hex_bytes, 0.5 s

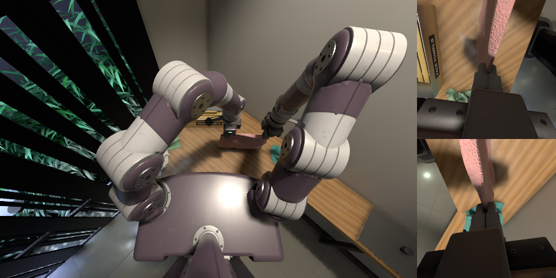R 268 638 344, 1 100 1, 2 -1 100, 6. L 87 637 348, 1 100 1, -3 1 -100, 5. Base. Head 0 63. Camera 1664, 0 89 45, 100 0 0

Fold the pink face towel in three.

B347445AF7FB8107E5EBF48A9075B88048017D9F65800800800800800
